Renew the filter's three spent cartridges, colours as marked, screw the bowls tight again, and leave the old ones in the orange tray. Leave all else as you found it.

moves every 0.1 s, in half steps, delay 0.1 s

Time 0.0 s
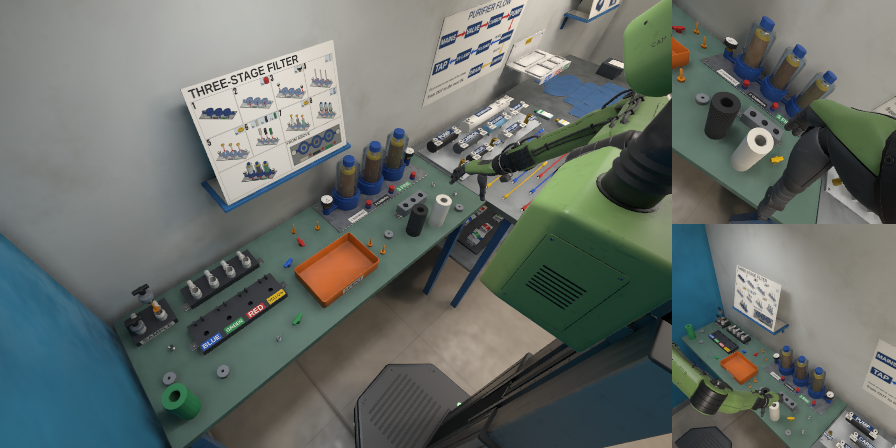C550 R627703464500600500428500569096t515488623i521606624m504606625r487607622e680598420

hold
R496498500502502502500
R490496503504506504500
R484494505508514505500
R479492510513520509500
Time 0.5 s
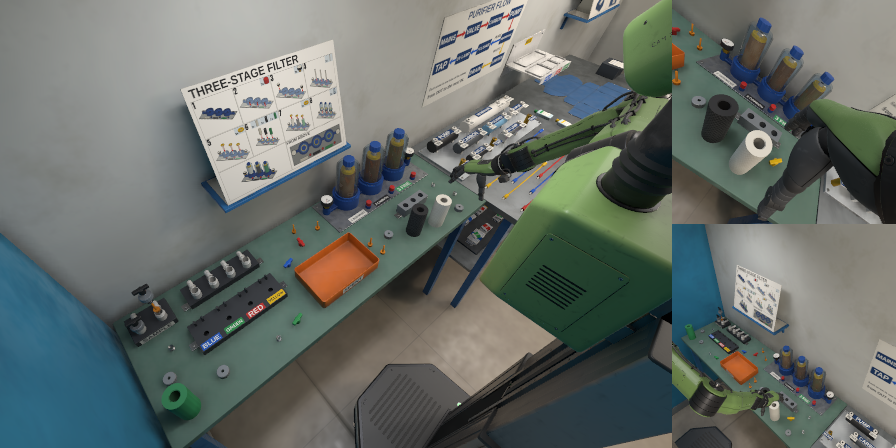C550 R625703465498600503432496573096t515488623i521606624m504606625r487607622e682600418

R473490512517526511500
R465488515519530511500
R461486517517534513500
R457486521515538511500
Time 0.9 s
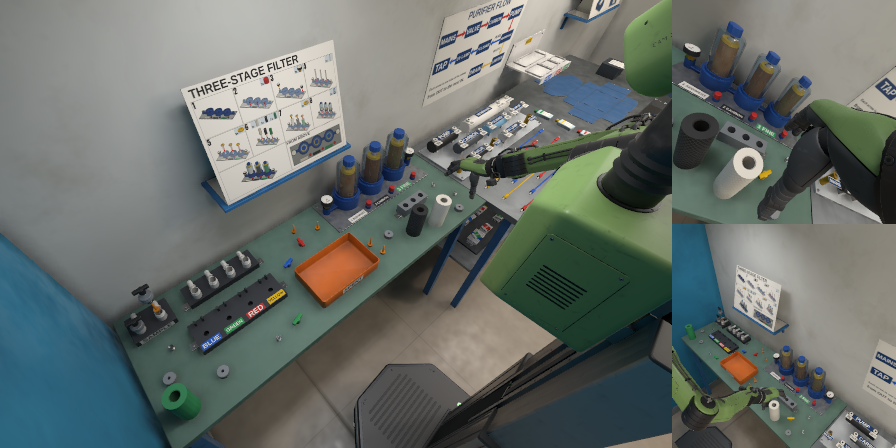C550 R618700469492598516449482584096t515488623i521606624m504606625r487607622e686615409

R456486523513538509500
R452486524509538507500
R448486528504540506500
R444484530500540504500
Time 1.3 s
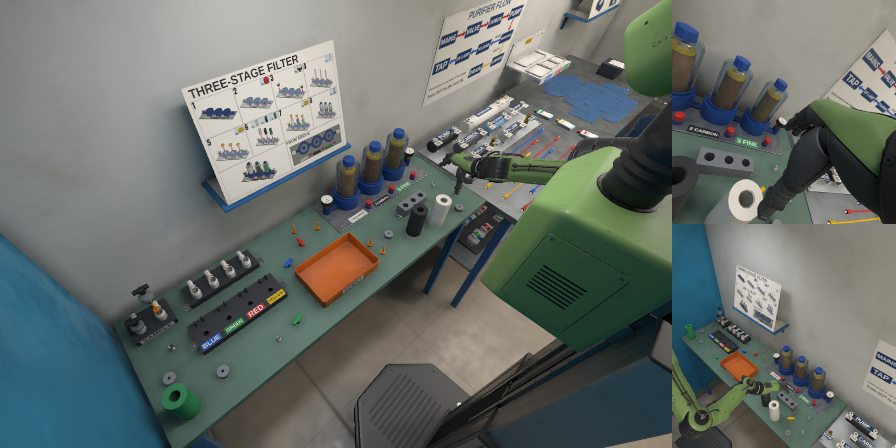C550 R609697474492596525477474594096t515488623i521606624m504606625r487607622e679637400

R438480535494538502500
R433476539488534499500
R427470544484530497500
R423462546482522497500
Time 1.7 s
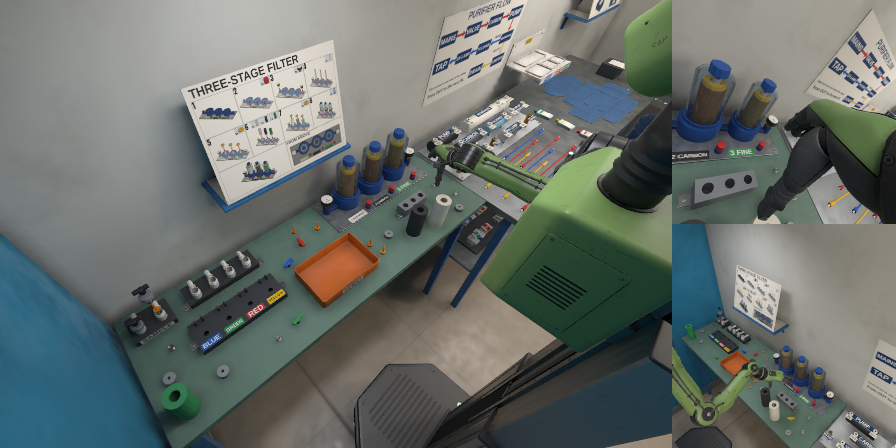C550 R595693481498598519501481598096t515488623i521606624m504606625r487607622e654655401

R417456548480512497500
R412452551480504497500
R413452549484496499500
R421456544488490499500
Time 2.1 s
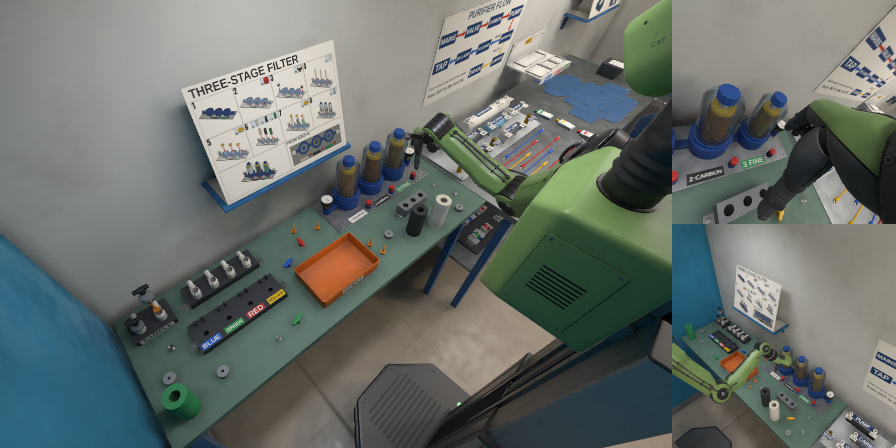C550 R577684491500600504505496600096t515488623i521606624m504606625r487607622e626655412

R438464535492490501500
R456472525496492500500
R475482514498494500500
hold
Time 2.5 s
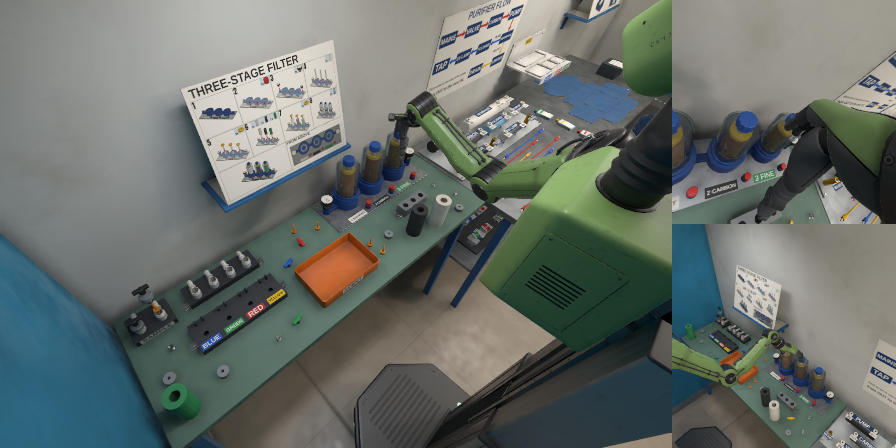C550 R567678496500600500499500600096t515488623i521606624m504606625r487607622e613650417

R498498500
hold
hold
B505500497
B516500488
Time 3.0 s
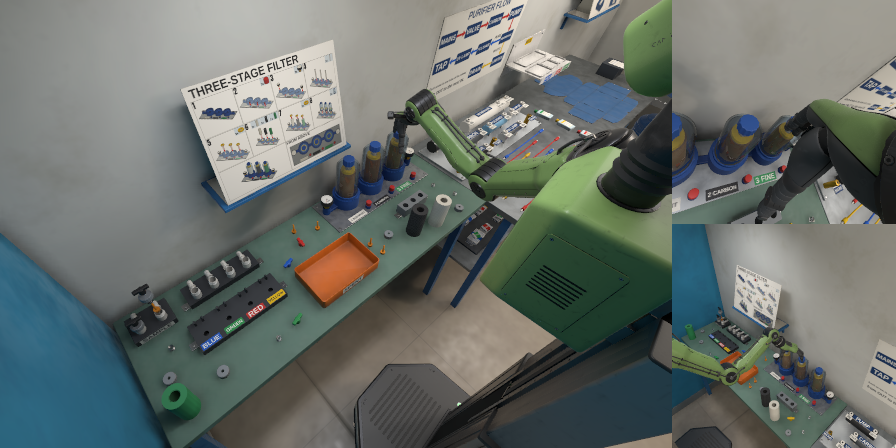C550 R566677496500600500499500600096t515488623i521606624m504606625r487607622e613650418

B532499476
R496506506 B545499466
R495508510 B554498461
B558498458
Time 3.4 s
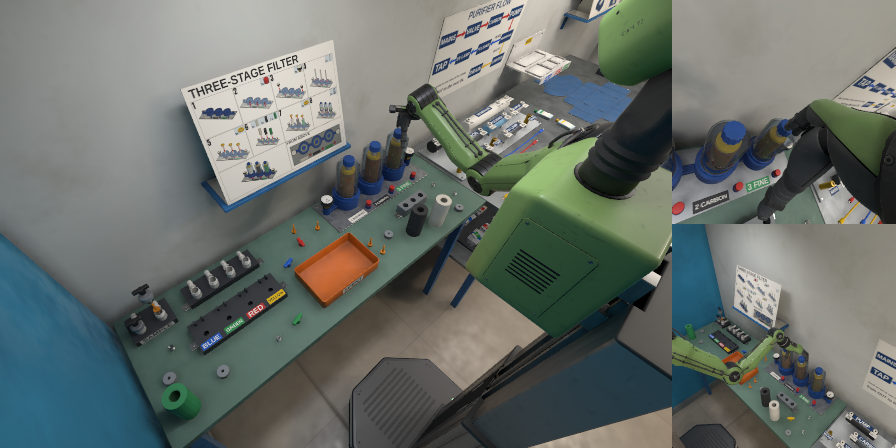C550 R570677509500600500506500600096t515488623i521606624m504606625r487607622e610650429

B556498459
B548498465
B535499474
B519499486
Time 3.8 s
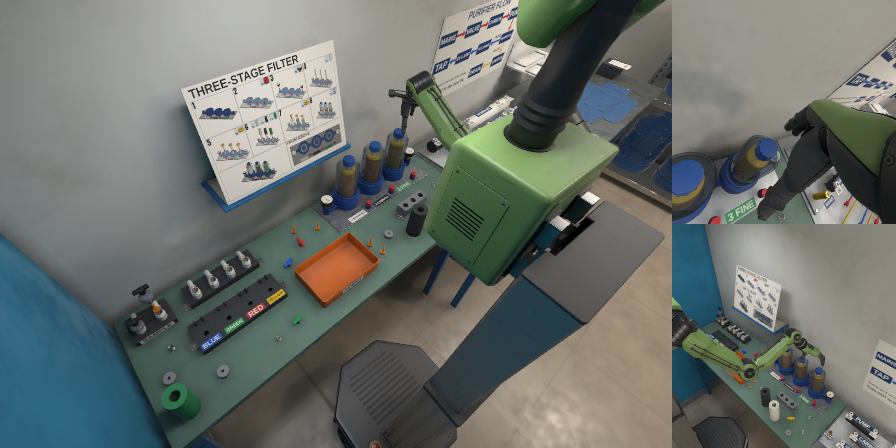C550 R577678529500600500517500598096t515488623i521606624m504606625r487607622e608650443

R501494492
hold
hold
R500500500
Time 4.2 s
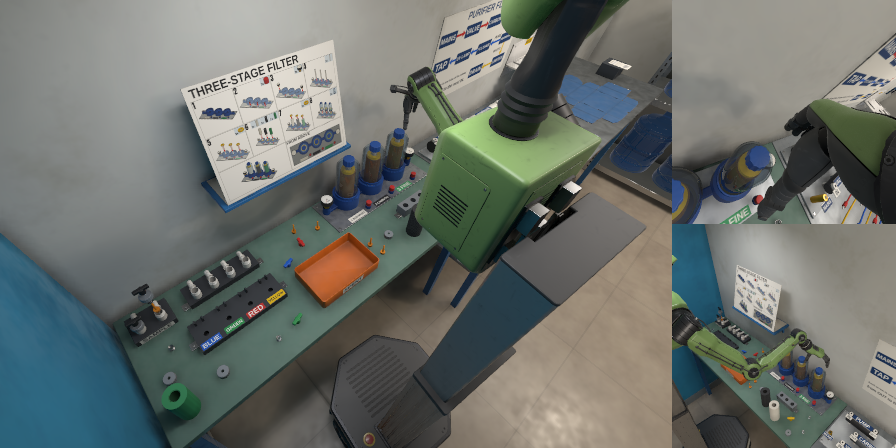C550 R578677530500600500519500598096t515488623i521606624m504606625r487607622e608650444

hold
hold
hold
hold
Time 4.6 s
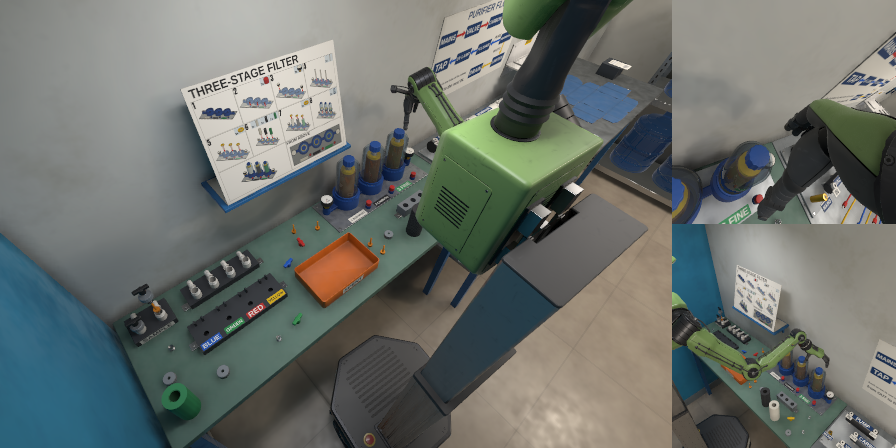C550 R578678531500600500519500598096t515488623i521606624m504606625r487607622e608650444

B500500500
Ri499500500m500493500r500499500
Ri497500500m500467494r500480501
Ri495500500m501445473r501448487
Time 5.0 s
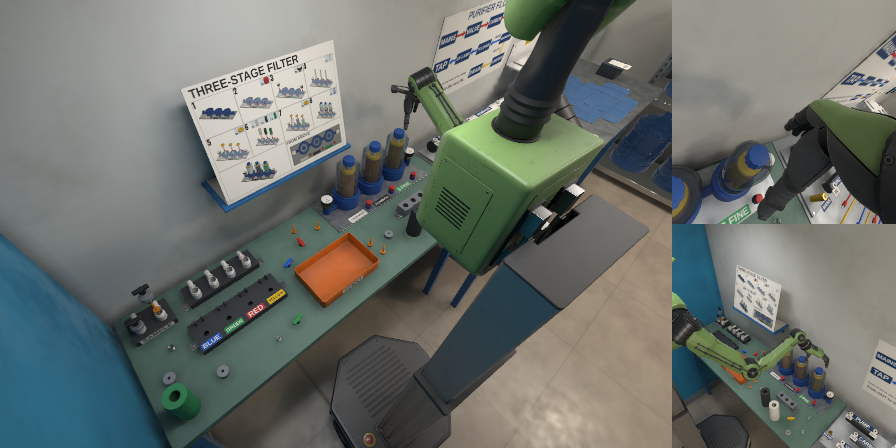C550 R578677530500600500519500598096t515488623i520606624m504601625r487605622e608650444

Ri495500500m502450457r502438457
Rm502473461r502459447
hold
Rm500498493r501499487
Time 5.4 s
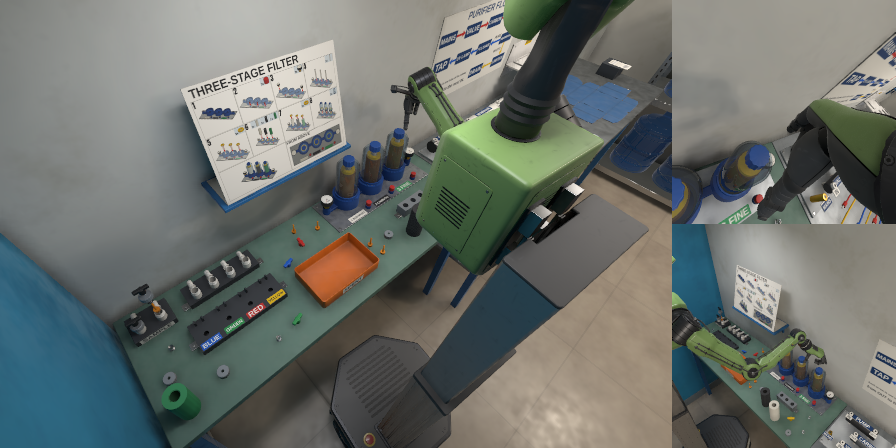C550 R578677530500600500519500598072t515488623i515605624m506544581r489540575e608650444

Rm500500495r500500495
hold
hold
hold
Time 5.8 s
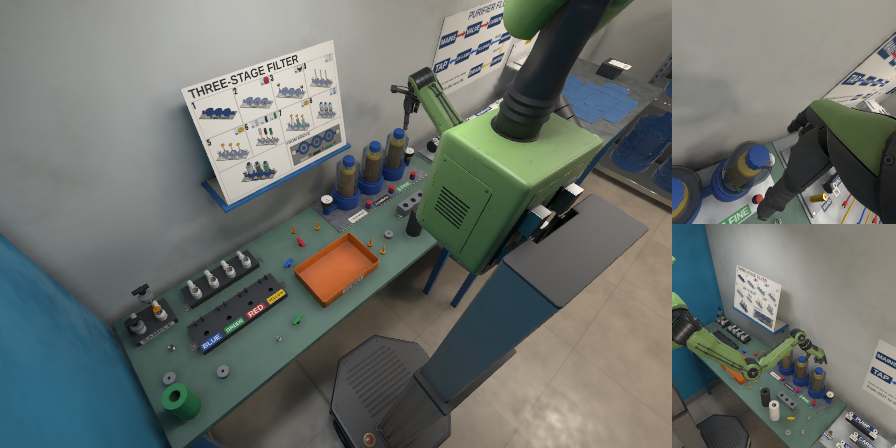C550 R578678530500600500519500598072t515488623i515605624m506544575r490540567e608650444

hold
hold
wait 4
R500506502500508506500t500508502i500486502
R500512506503516512500t500512502i500483502
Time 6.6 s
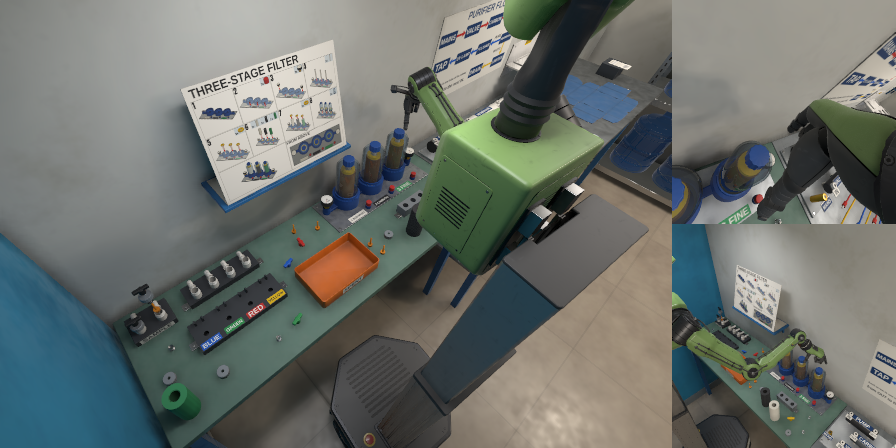C550 R578678531499600500521500598068t515489623i515602625m506544575r490540566e608650444

R499522510505524520500t500512501i500485501
R499530514510532527500t500511500i500496500
R499538516512534533500t500509500i500496500
R499540516517532535500t500503500i500493500m500500499r500500499
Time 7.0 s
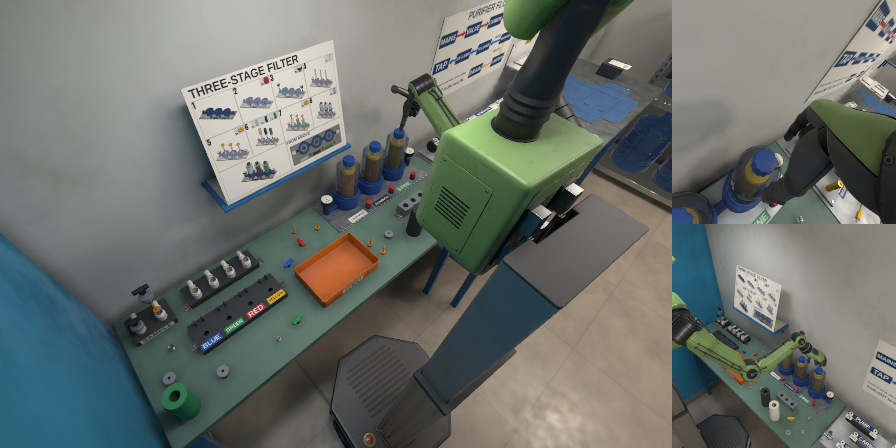C550 R577684534481598508541500591046t515505625i515588626m506544575r490540566e609652442

R499536514516526531500t501519500i502476498m500500497r500501498
R499530512514518525500t500501500i500499500m500499500r501500500
R499518508509510515500t500499499i500508500m500500501
Rt499493499i499513500r500500501
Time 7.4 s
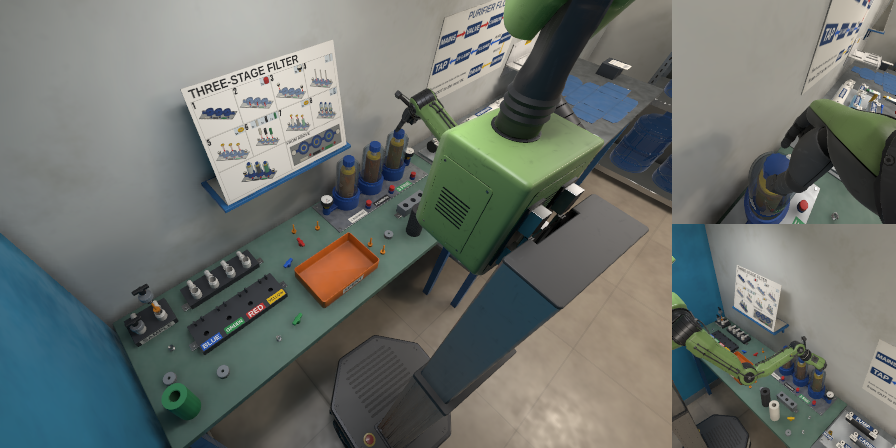C550 R576690537466592521553500585036t515511625i515581626m506543574r490540566e612654438

hold
hold
R502512498
R502524498500498500500
